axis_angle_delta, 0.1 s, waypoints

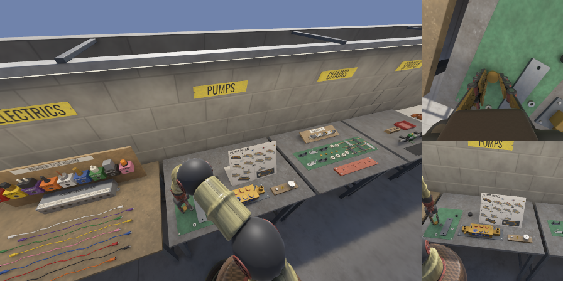R 432 411 42, 0 0 -100, 78 -63 0, 30. Base. Camera 61 205 1057, 72 4 -69, 7 -100 0

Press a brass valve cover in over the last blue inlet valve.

position: 0.1 -2.0 4.1; rotation: -0.69 -0.11 -0.72 0.7; gripper: 0.0
base: 0.0 0.0 0.0
